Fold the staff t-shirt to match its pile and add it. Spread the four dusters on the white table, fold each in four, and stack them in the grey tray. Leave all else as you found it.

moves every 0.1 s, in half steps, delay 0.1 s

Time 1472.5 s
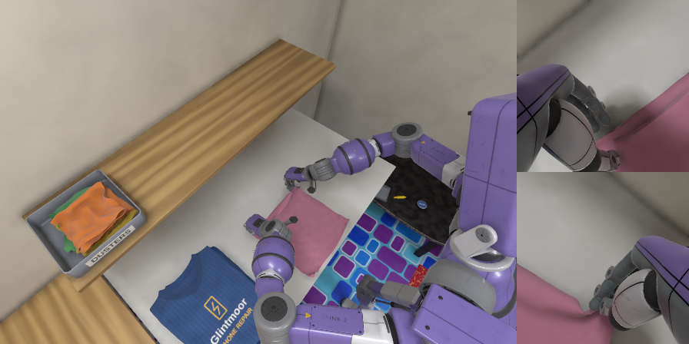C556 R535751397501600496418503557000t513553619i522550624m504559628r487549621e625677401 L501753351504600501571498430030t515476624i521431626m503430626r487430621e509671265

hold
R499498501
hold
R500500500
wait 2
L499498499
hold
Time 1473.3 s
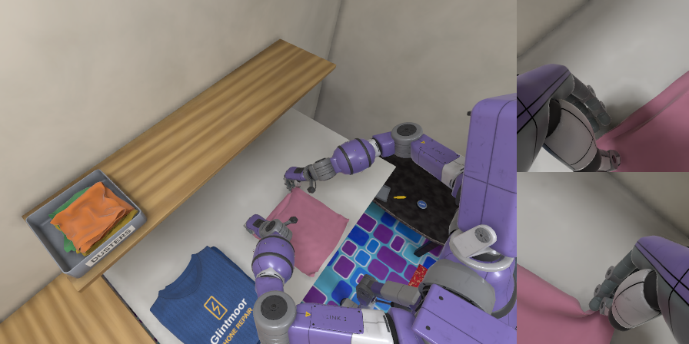C556 R535751397501600496418503557000t513553619i522550624m504559628r487549621e625677401 L501754351504600501571498430030t515476624i521430625m503430626r487430621e509670266

hold
hold
L501504501
L503506500
L503510500501500501500
L503512497
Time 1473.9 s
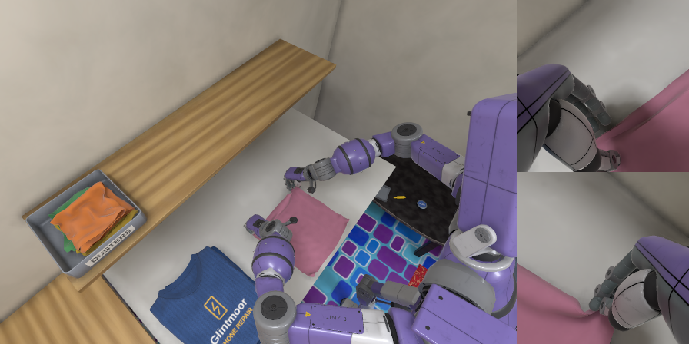C556 R535751397501600496418503557000t513553619i522550624m504559628r487549621e625677401 L501754351504600501571498430030t515476624i521430625m503430626r487430621e509671266

L503512497501500501500
L501508499
hold
L501502501
hold
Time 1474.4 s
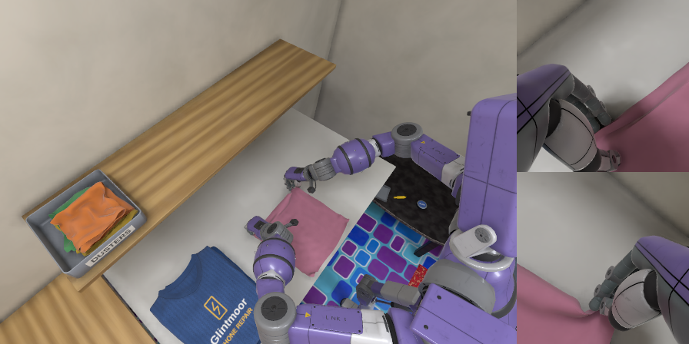C556 R535751397501600496418503557000t513553619i522550624m504559628r487549621e625677401 L501756350503600502571499430030t515476624i521430625m503430626r487430621e509672266

hold
hold
L500504500
L500506500
L500508500
L500508500
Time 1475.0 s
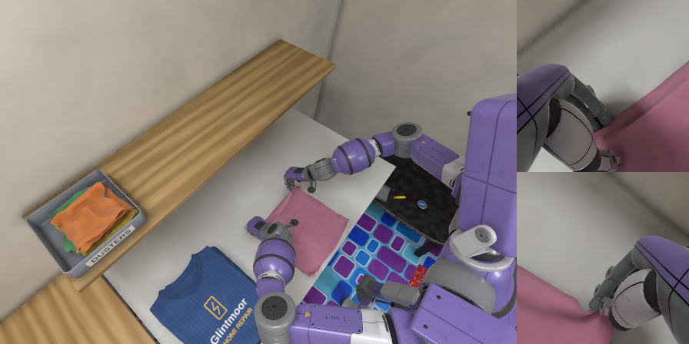C556 R535751397501600496418503557000t513553619i522550624m504559628r487549621e625677401 L501757350503600502571499430030t515476624i521430625m503430626r487430621e510673266

L500510500
L501512499
Lm501499500
Li500499501
L501510499t501499500
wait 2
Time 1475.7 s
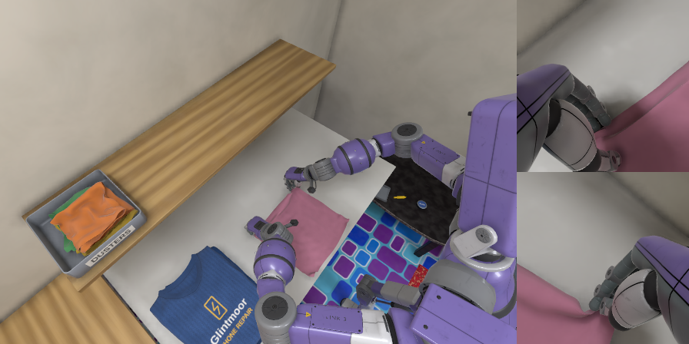C556 R535751397501600496418503557000t513553619i522550624m504559628r487549621e625677401 L501758351503600502571500430030t515476624i521432625m504431625r487430621e510674266

hold
Lt500495500i500504500m500504500r500505500
hold
L503508497t500495500i500505500m500504500r500505500
Lt500495500i500505500m500504500r500505500
L502510496t500495500i500505500m500504500r500505500
Lt500495500i500505500m500505500r500505500
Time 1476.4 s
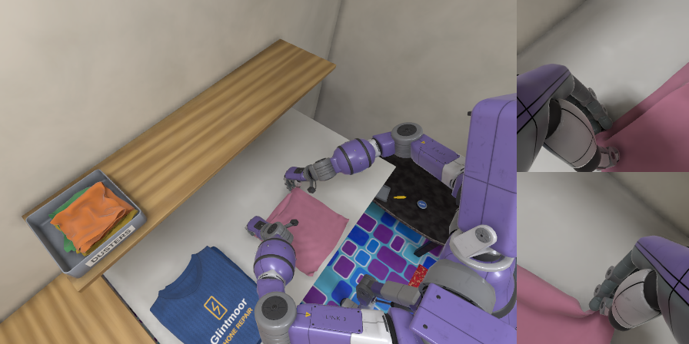C556 R535751397501600496418503557000t513553619i522550624m504559628r487549621e625677401 L501757351503600502571500430020t515472624i521437625m504435625r487436622e510674266

Lt500495500i500505500m499505500r500505500
Lt500494500i500505500m499505500r500505500
Lt500494500i500505500m500505500r500505500
L500510497t500493500i500505500m500505500r500505500
L500508497t500498499i500506500m500506500r500505500
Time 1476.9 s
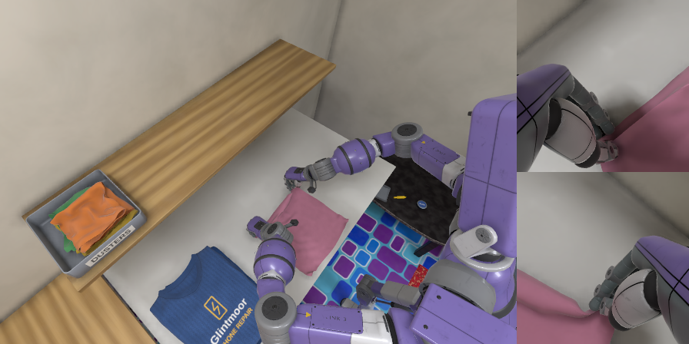C556 R535751397501600496418503557000t513553619i522550624m504559628r487549621e625677401 L501757351503600502571499430010t515467625i521443626m504442626r487444622e510673266

Li500507500m500506500r500505500
Li500508498m500506499r500505500
Lm500506499r500504500
Lt501488497i499507498m500502499
L500510497t504471489i498515493m501506496
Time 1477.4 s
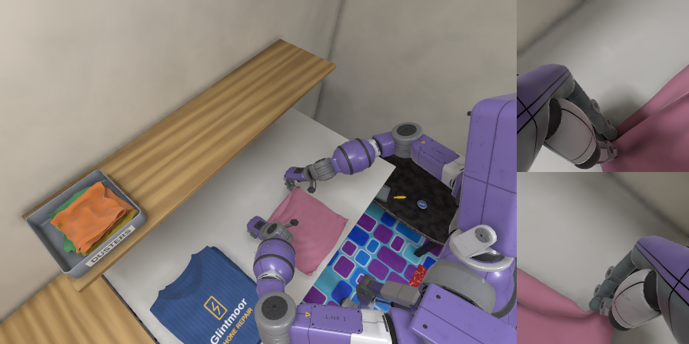C556 R535751397501600496418503557000t513553619i522550624m504559628r487549621e625677401 L501757351503600502571499430002t514468625i521451625m504450625r487452622e510673266

Lt506457479i497523488m501510494
Lt508456475i497525486m501511493
hold
Lt508456475i497526485m502511494
Lt507457475
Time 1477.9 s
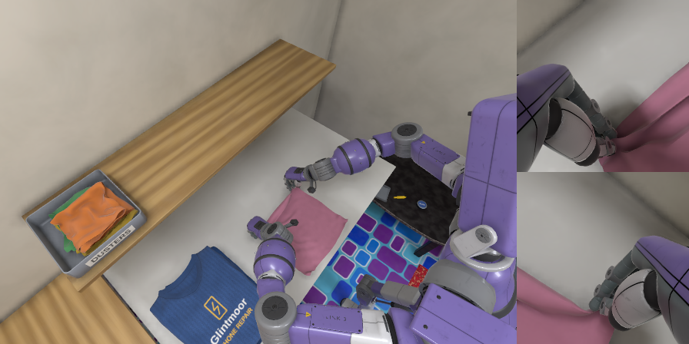C556 R535751397501600496418503557000t513553619i522550624m504559628r487549621e625677401 L501758351503600502571499430000t514463624i521451625m506452624r487453622e510674266

hold
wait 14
R500500500500500503500 L502504496
R500498500 L502498496
R503492500503500503500 L503486497
R504486499503498503500 L504474499
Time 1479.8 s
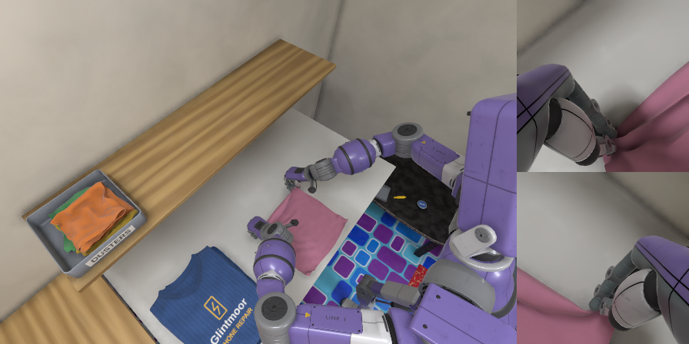C556 R535750397499600496418502557000t513553619i522550624m504559628r487549621e626677401 L502757350503600502571499430000t514463624i521451625m506451624r487453622e510673266

R506480497503498503500 L504464499501500501500
R509476495501500504500e513486507 L509462497503500503500
R517466489503500506500e521482510 L514458492504500504500
R527462482504500504500 L519458488504500504500
R533460477504500504500 L523458484504500504500
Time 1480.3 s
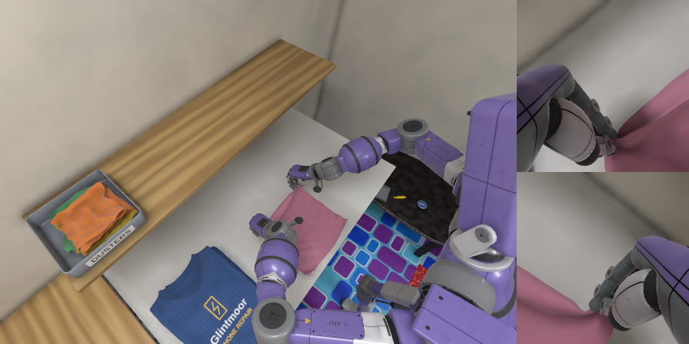C556 R538744396495600499418497557000t513553619i522550624m504559628r487549621e629675403 L504747349501600504571502430000t514463624i521451625m506451624r487453622e509670262

R535462475503500506500 L527462482504500504500
R539466474503500506500 L532466481504500504500e496484476
R543472473503500503500 L535470478504502504500e498486477
R545476471503500503500 L536474474504502504500e499492476
R545484469503500503500 L539482474503502503500e501498477
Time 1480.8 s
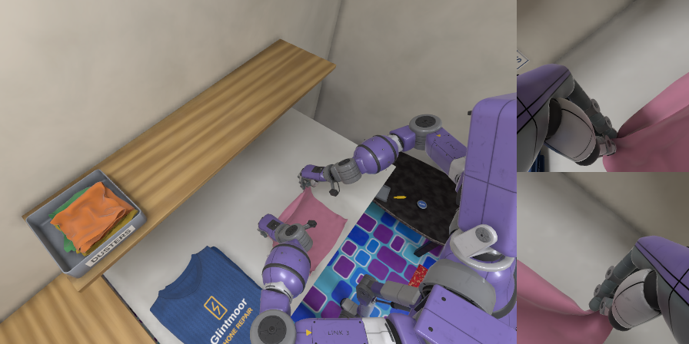C556 R548734389491600502418491557000t513553619i522550624m504559628r487549621e639672405 L511738344497600508570508430000t514463624i521451625m506451624r487453622e508666256

R546490467503500503500 L539490471503502503500e502502479
R546498467503498503500 L539496471503502503500
R545504466501498504500 L539500471503502503500
R543502467501498504500 L537500473
R537502473501498501500 L530500477501502501500
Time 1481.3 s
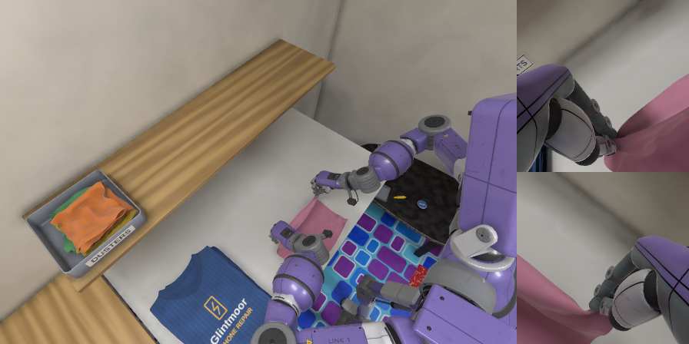C556 R559733381487599504418487556000t513553619i522550624m504559628r487549621e648673406 L521736337494599512569513429000t514463624i521451625m506451624r487453622e508667250

R527500479e514498500 L522500482501502501500
R513500488e504496502 L513502490
R504500496e501498501
hold
hold
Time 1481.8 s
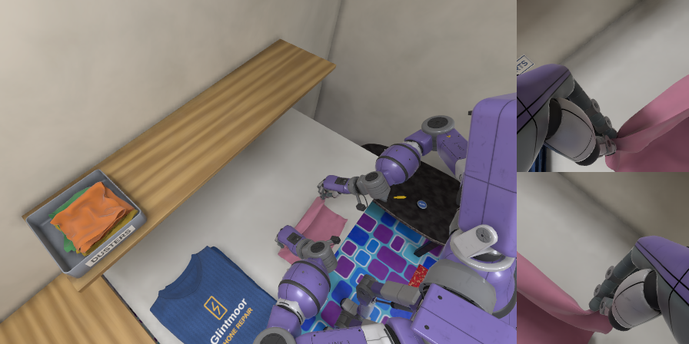C556 R564733377486599504418486555000t513553619i522550624m504559628r487549621e651673405 L525736334493599512568514428000t514463624i521451625m506451624r487453622e509669248

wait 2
R507506493501498501500 L504504496
R514512486 L513508490
R525520479 L520516484501502501500
R529524475501498501500 L525520479e504514493
R532528473 L526524478501502501500e504514493
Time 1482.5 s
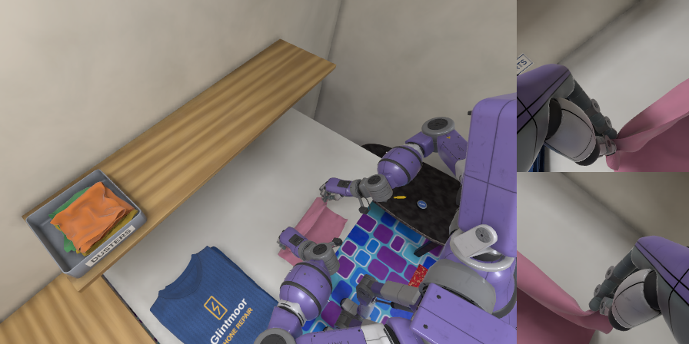C556 R566735375486599505417485554000t513553619i522550624m504559628r487549621e653675405 L528737333493599513568514428000t514463624i521451625m506451624r487453622e509670247

R530530474501498501500 L525526479501502501500e506518494
R529532475501498501500 L524528482501504501500e507522493
R529532475501498501500 L523528481501502501500e507522493
R529534478501498501500 L523528481501502501500e507520493
R526534481501498501500 L522528482501502501500e507520496
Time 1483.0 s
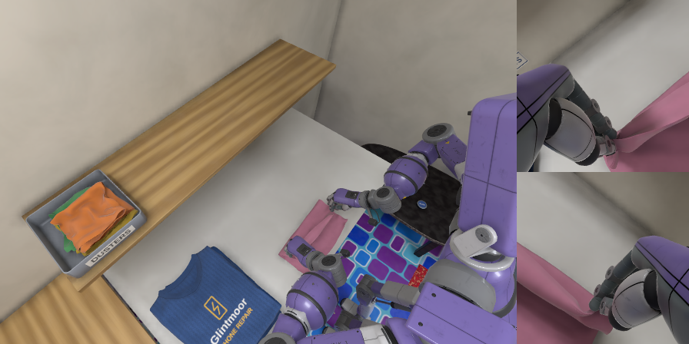C556 R574742368484599506416483552000t513554618i522550624m504559628r487549621e656680403 L534744327492599514566516427000t514463624i521451625m506451624r487453622e511675245

R522532482501498501500 L517528486501502501500
R519530485501498501500 L513526488501502501500
R517528486501498501500 L513524488501502501500
R514526489501498501500e503510494 L512522489501502501500
R510520490 L510518493501502501500
